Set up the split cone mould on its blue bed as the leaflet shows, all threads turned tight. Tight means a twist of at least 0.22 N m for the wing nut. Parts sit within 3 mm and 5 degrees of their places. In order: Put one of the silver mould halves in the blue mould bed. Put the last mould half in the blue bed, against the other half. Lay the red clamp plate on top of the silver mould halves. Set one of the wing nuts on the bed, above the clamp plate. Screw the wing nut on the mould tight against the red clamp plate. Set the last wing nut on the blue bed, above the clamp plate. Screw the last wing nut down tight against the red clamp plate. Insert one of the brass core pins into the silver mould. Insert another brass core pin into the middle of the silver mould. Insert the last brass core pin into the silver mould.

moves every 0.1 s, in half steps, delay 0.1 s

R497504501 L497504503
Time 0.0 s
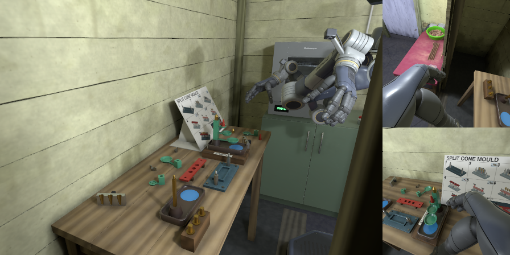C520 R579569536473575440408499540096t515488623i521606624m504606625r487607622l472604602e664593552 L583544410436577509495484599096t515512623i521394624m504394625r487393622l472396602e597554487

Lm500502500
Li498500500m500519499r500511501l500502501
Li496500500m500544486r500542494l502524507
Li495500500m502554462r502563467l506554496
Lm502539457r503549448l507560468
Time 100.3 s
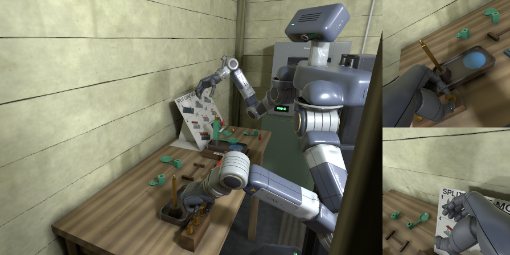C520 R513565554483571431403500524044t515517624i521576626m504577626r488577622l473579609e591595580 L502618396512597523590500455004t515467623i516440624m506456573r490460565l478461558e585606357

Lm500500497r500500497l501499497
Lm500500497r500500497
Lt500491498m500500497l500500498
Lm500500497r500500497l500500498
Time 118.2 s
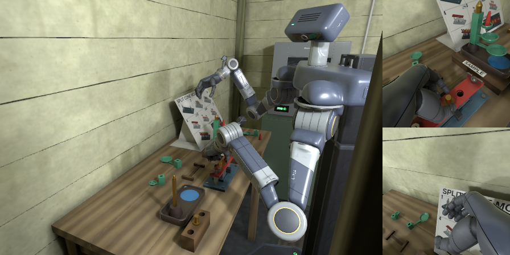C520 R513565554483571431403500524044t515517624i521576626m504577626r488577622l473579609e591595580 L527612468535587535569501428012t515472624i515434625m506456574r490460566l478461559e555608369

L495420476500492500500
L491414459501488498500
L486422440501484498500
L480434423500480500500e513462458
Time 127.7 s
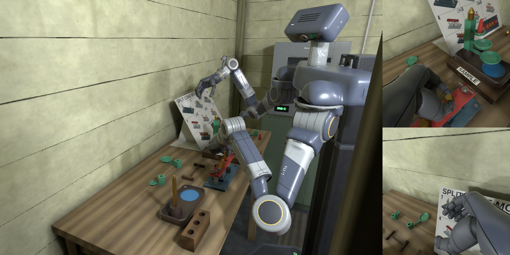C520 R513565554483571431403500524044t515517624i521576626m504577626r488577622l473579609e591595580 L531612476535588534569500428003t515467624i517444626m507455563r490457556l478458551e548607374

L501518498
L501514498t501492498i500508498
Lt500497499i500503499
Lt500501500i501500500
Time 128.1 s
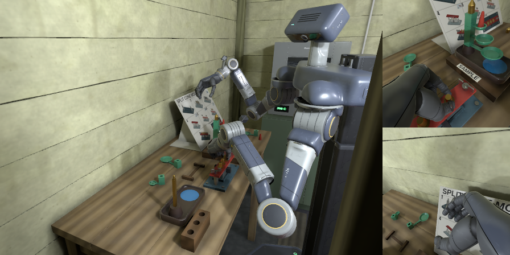C520 R513565554483571431403500524044t515517624i521576626m504577626r488577622l473579609e591595580 L531615476535588534569500428003t515467624i516443626m507455562r490457556l478458551e551610374

Lt500502500i501498499
Lt500503500i500497500
Lt500504500i499496500
Li498494500m500501505r500502504l501502503
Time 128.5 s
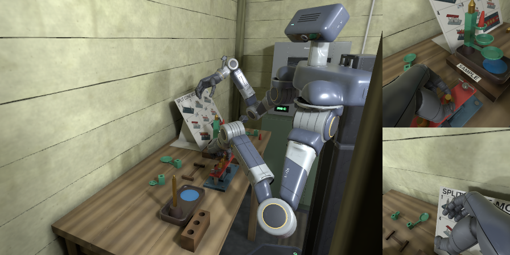C520 R513565554483571431403500524044t515517624i521576626m504577626r488577622l473579609e591595580 L531615476534588534569500428007t515470624i517441626m507455562r490457556l478458551e552610374

Lt501500500m500501504l500501503
Lt500499500m500501508r500502506l500501504
Lm500500505
Lm500499504r500500504
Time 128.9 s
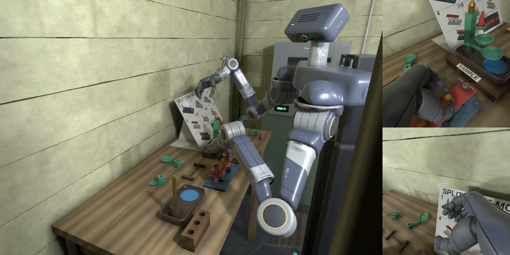C520 R513565554483571431403500524044t515517624i521576626m504577626r488577622l473579609e591595580 L531615476534588534569500428011t515471624i515435626m507457569r490459561l478459555e552610374

Lm500500502r500500502l500500502
Lm499500502r500500502
Lm499500502r500500502
Lm500500502l501500501
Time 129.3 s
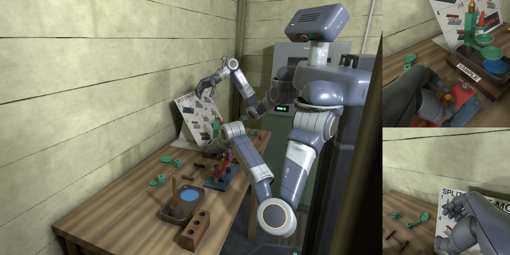C520 R513565554483571431403500524044t515517624i521576626m504577626r488577622l473579609e591595580 L531615476534588534569500428011t515471624i515435626m506456572r490459564l478460557e552610374

Lt500501500i500499500
L503494499m500500501e488488497
L503484499l500501501
L503466497
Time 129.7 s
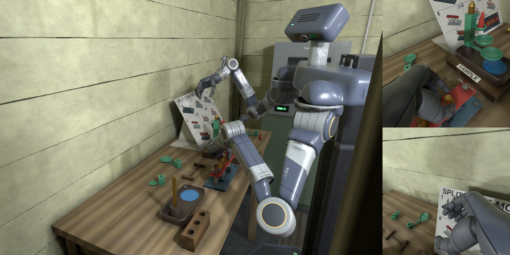C520 R513565554483571431403500524044t515517624i521576626m504577626r488577622l473579609e591595580 L531614476534588534569500428012t515472624i515434626m506456574r490459566l479460558e551609374

L504450495t500504500i499496500
L506436490t500511500i499489500l501500501
L513426484i500490500
L522422472
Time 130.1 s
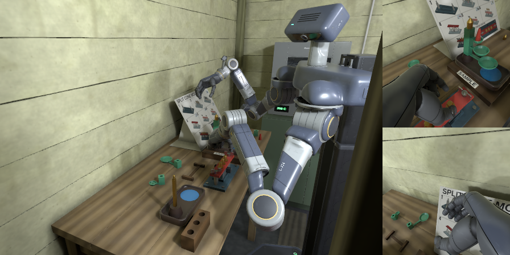C520 R513565554483571431403500524044t515517624i521576626m504577626r488577622l473579609e591595580 L531602475534588534569500428023t515479624i515427626m506456574r490459566l479461559e544603374

L530422465e468446483
L534428460
L533438462
L525456471
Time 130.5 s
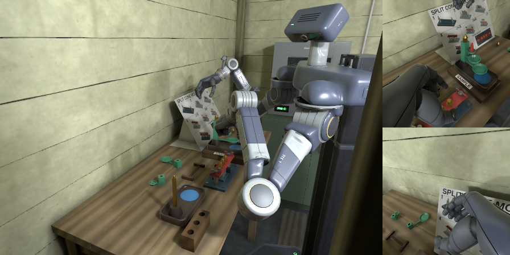C520 R513565554483571431403500524044t515517624i521576626m504577626r488577622l473579609e591595580 L537585467534588534570501428028t515483624i515423626m506456574r490459566l479460559e537592371

L515472480
L506488490
hold
hold
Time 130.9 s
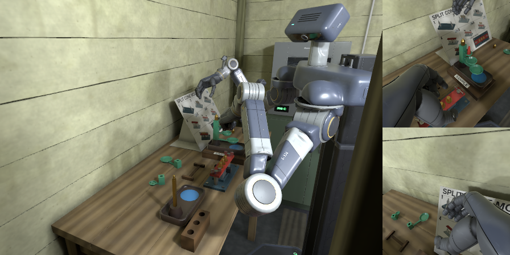C520 R514565554483571431403500523044t515517624i521576626m504577626r488577622l473579609e591595580 L540580464534588534570501428028t515483624i515423626m506456574r490459566l479460559e535588369

L503502499
hold
hold
hold
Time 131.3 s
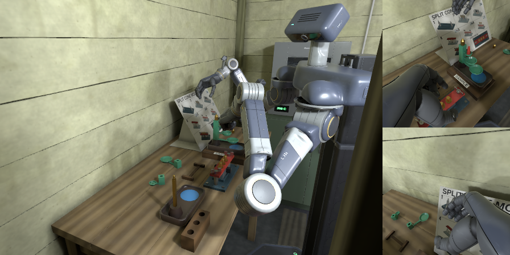C520 R513565554483571431403500524044t515517624i521576626m504577626r488577622l473579609e591595580 L540580464534588534569500428028t515483624i515423626m506456574r490459566l479460559e535588369

hold
hold
hold
hold
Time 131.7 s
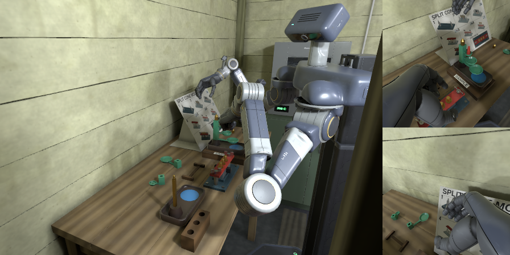C520 R513565554483571431403500524044t515517624i521576626m504577626r488577622l473579609e591595580 L540580464534588534569500428028t515483624i515423626m506456574r490459566l479460559e535588369

hold
hold
hold
hold
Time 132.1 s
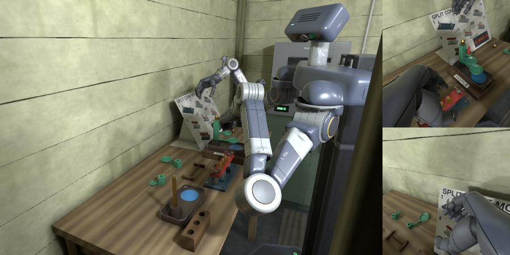C520 R513565554483571431403500524044t515517624i521576626m504577626r488577622l473579609e591595580 L540580464534588534569500428028t515483624i515423626m506456574r490459566l479460559e535588369

hold
hold
hold
hold
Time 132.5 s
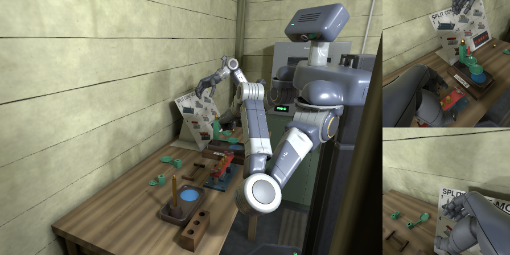C520 R513565554483571431403500524044t515517624i521576626m504577626r488577622l473579609e591595580 L540580464534588534569500428028t515483624i515423626m506456574r490459566l479460559e535588369

done
